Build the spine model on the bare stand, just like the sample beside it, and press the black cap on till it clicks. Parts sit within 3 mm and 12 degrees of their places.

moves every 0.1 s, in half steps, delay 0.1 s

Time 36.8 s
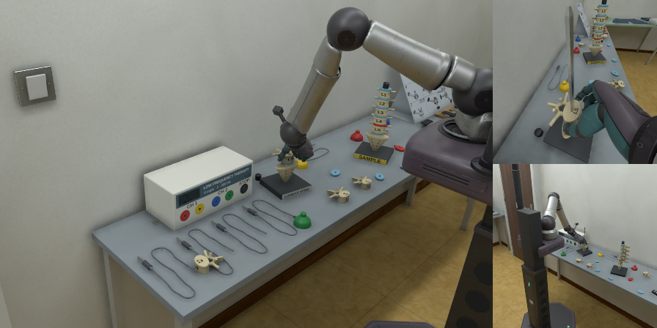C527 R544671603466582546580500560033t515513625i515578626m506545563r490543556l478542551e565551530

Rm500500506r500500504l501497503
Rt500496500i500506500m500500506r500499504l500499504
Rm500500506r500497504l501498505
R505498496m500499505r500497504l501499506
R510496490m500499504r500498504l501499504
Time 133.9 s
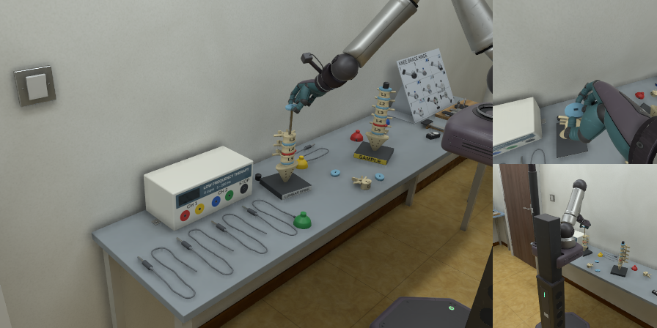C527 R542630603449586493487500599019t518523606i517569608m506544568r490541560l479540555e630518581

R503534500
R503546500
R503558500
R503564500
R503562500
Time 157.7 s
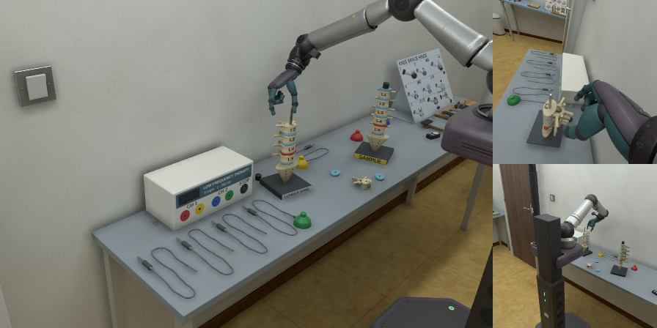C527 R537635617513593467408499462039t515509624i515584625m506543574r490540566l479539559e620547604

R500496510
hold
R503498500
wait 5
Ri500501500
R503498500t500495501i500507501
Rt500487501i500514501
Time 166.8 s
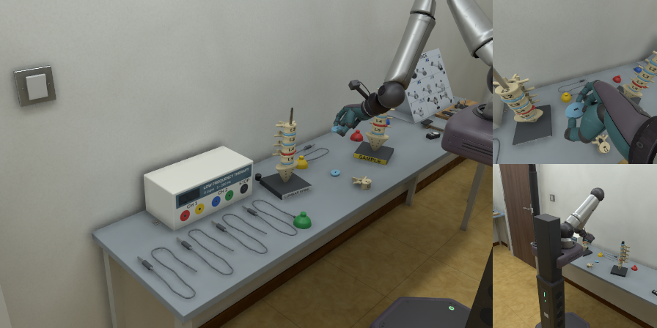C527 R579647607448586499498500600021t517522607i517571607m506544566r490541559l479540554e642529610

R421402472500526500500e490464446
R420414477500524500500
R426430483498520499500
R437456491497514500500t500503499
R451478499
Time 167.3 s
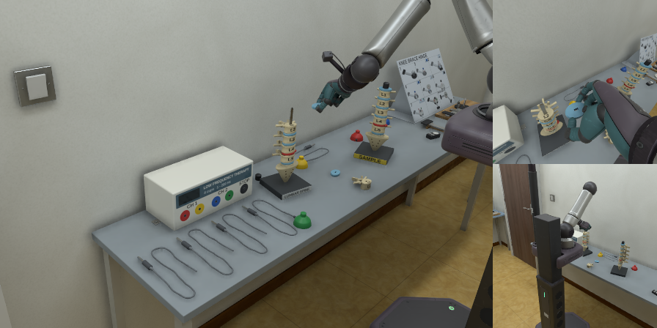C527 R562627602449586508516500599021t517522607i517571607m506544566r490541559l478541553e639521598

R473492503t501503499
Ri500497499r499500501l500499501
R500498500502500501500t500502499m500500501
R503498500
Rr500500501l501500501
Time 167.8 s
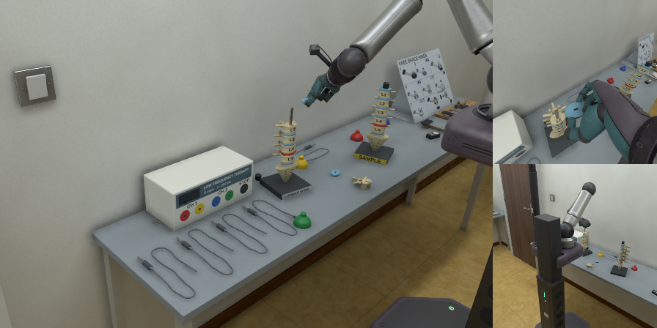C527 R554623601450586510520501598021t517522607i517571607m506544566r490541559l478540554e636522597

hold
hold
R504498501
R506498502
hold
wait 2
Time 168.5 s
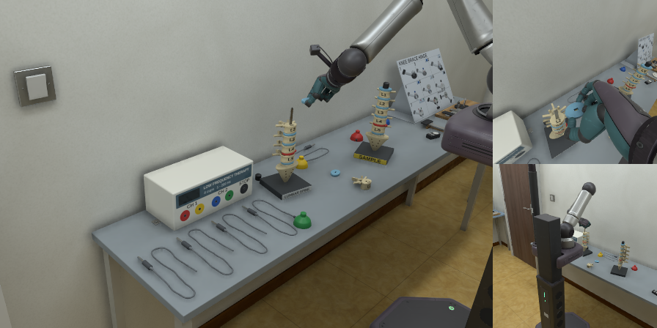C527 R554623601450586510520500598021t517522607i517571607m506544567r490541560l479540555e636522597

R489500502500498500500
R475500504500494500500
R458504507500490500500
R453506508500488500500
R457510508500488500500
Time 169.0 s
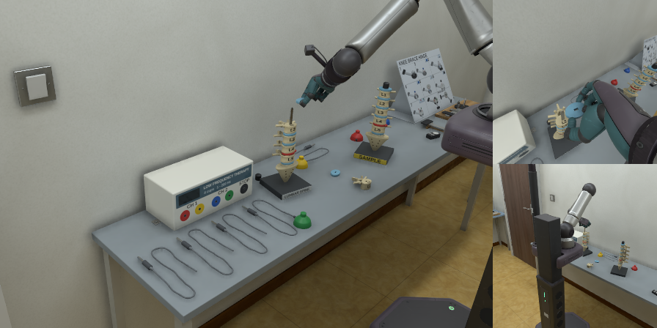C527 R549624602449586508516500599021t517522607i517571607m506544567r490541560l479540555e635524598

R466512505
R480510503500494503500
R490510500
R497510500
R500510500
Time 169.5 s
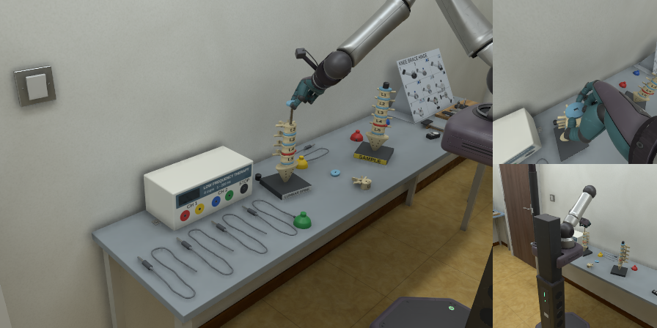C527 R542627603448586506511500599021t517522607i517571607m506544567r490541560l479540555e631528599

R503508500
R504508501
R504510501
R504512501
R503514500
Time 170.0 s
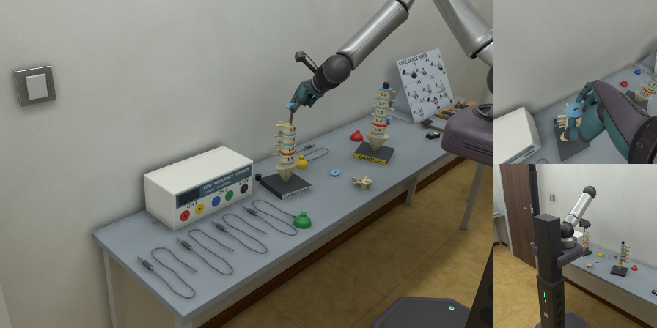C527 R542629603448585505511500599021t517522607i517571607m506544567r490541560l479540555e630529599

R503518500
R503524500
R503532500
R503540500
R503542500
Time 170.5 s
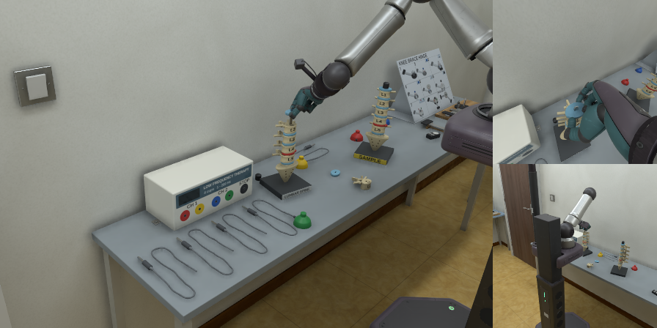C527 R542635603448585505511500599021t517522607i517571607m506544567r490541560l479540555e627532600

R503536500
R503526500500500500500
R504518501
R503510502
R502504501
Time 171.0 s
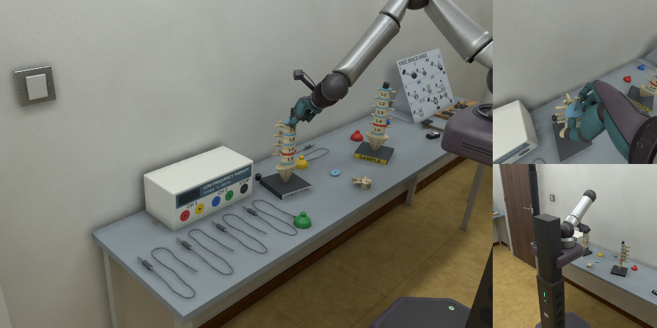C527 R542642603449586505511500599021t517522607i517571607m506544567r490541560l479540555e624537601

hold
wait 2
Rt500501500i500499500
Rt501500500i500499500
Rt500498500i500502500
Rt498496500i499504500
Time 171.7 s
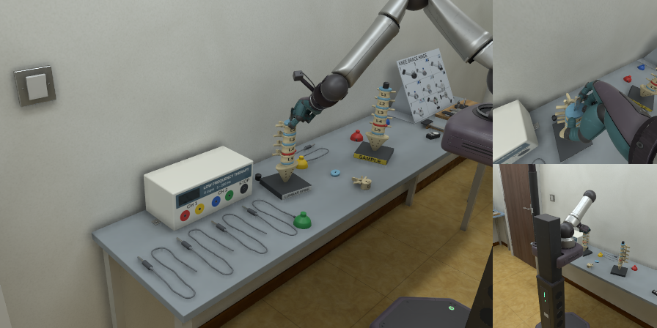C527 R542643603449586505511500599021t517521607i517571607m506544567r490541560l479540555e623538601

Rt497493501i499507500m500500502r500500501l500500501
Rt498495500m500500504r500500502l500499502
Rt500497500m500500505r500500503l500498503
Rm500500505
R506494499r500500502l500500502
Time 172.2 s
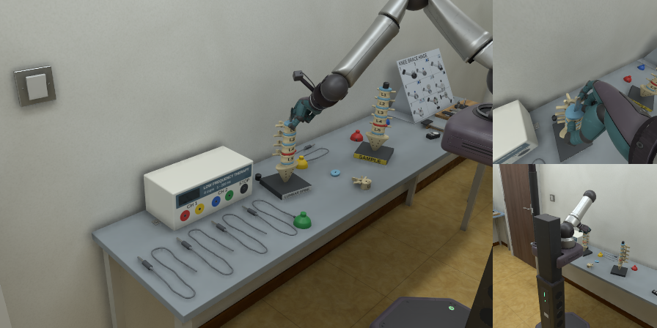C527 R542643603449586505511500599031t516515607i516579607m506544571r490541563l478539557e623538601

R507484500r500500502
R516474499l501500502
R531464498e526472504
R554462494r500499501
R572464493
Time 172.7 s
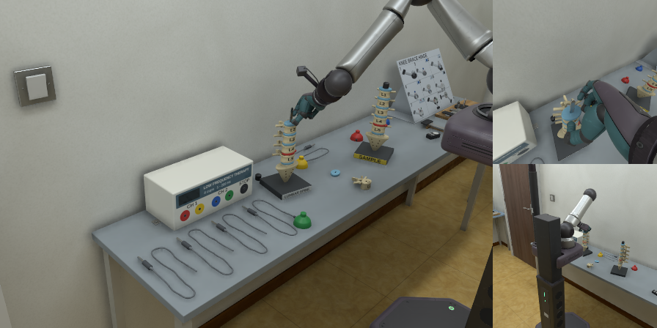C527 R544639603448586506511500599031t516515607i516579607m506544574r490541565l479539560e626534601

R579472490r500499501
R576478491
R556486494
R532492496
hold
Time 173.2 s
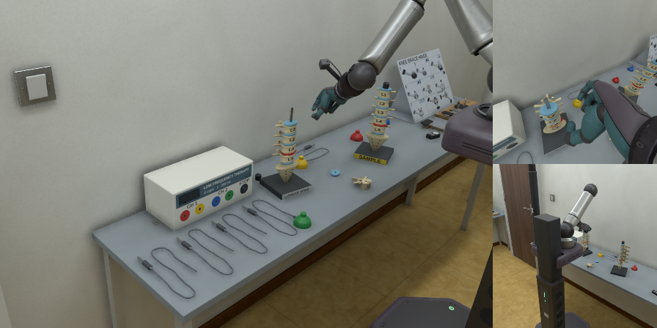C527 R560633601448585506511500599031t516515607i516579607m506544574r490540566l479539560e636525600

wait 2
Rt500500501i500501502
Rt501496508i499506510
Rt503488514i498516516
Rt499479515i499521514
Rt498479509i501516507
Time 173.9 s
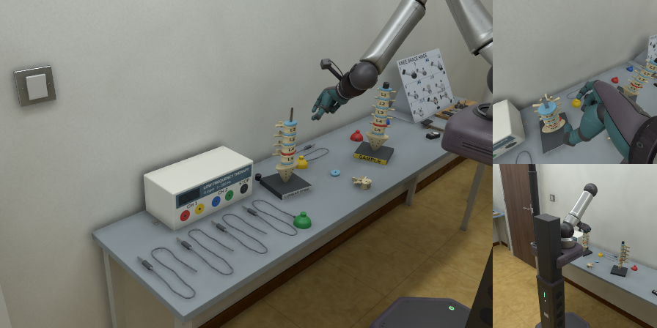C527 R561633601448586505511500599040t517511615i514586618m506544574r490540566l479539560e636524600

Rt499485502
Rt499493499i501504499
hold
hold
hold
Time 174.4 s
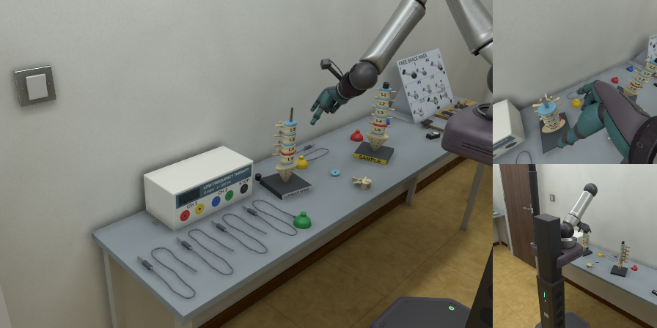C527 R561633601449586505511500599071t515488623i515605624m506544574r490540566l479539560e636524600

R517508500500504500500t500511501i500489501
R536520499500510500500
R557534497500520500500t500514501i500487501
R574546494500526500500t500512500i500487500
R586556494500530500500t500502500i500496500
R596564493502534501500t500507500i500492500m500500498r500500498l500501498
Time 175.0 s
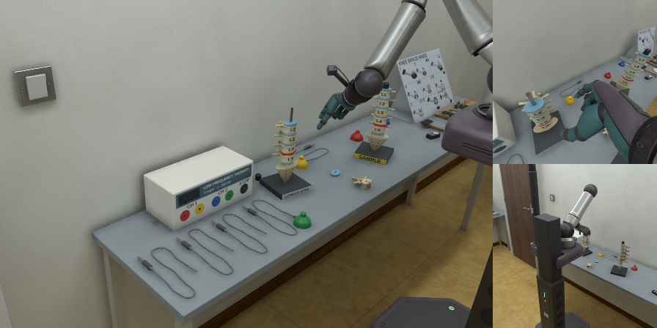C527 R569638601449586511521500598049t515503625i515590625m506544574r490540566l479539560e634526600

R602568492502536501500t500502500i500498500m500500501r500501500l500501500
R604568494500538500500t500507500i500493500m500500499r500500499l500500499e460560518
R604568494500536500500t500503500i500499500m500500501r500500501l500500501e463566520
R604570494500536500500t500503500i500496500
R601574494500536500500t499500500i500502500m500500501
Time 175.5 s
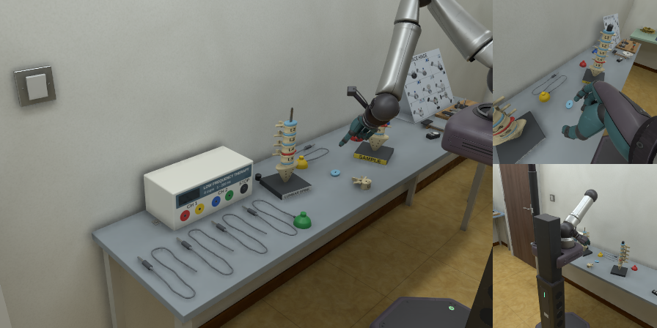C527 R589652600453585523544500590039t515509625i515582625m506544573r490540565l479539559e625538603

R598576495500536500500
R594580497502534501500
R586584498502532501500
R569584501500526500500t501500500
R551582505500520500500
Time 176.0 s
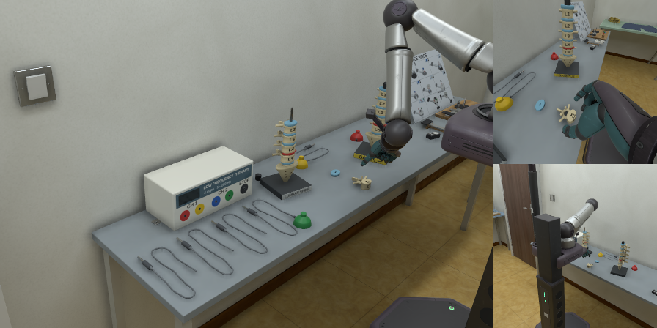C527 R613671599461585537569500573039t514510625i515584625m506544574r490540566l479539560e617557607

R530568507500512500500
R514552505500506500500e494556508
R503530502e498530506
hold
hold
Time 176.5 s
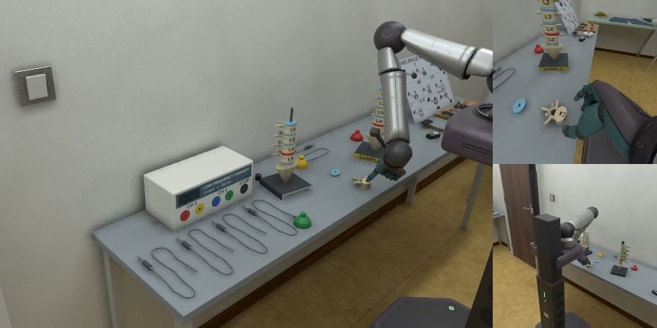C527 R619685600465585540575500566039t515510625i515584625m506544574r490540566l479539560e614572608

hold
hold
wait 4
R498508503500502500500
R491520509
R487532515500502500500
